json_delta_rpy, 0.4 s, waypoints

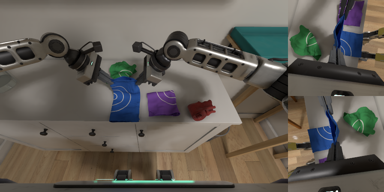R 447 21 923, 13 53 -84, 99 -3 14, 2. L 449 140 923, 12 -53 -84, -99 1 -15, 3. Base. Head 0 54. Camera 113 0 1285, 58 0 -81, 0 -100 0

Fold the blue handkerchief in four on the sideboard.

{"right": {"position": {"x": -7.3, "y": 0.6, "z": 2.5}, "rotation": {"roll": 0.0, "pitch": -1.6, "yaw": 0.1}, "grip": 0.00}, "left": {"position": {"x": -7.1, "y": 0.0, "z": 2.0}, "rotation": {"roll": -0.4, "pitch": -1.4, "yaw": -0.3}, "grip": 0.00}}
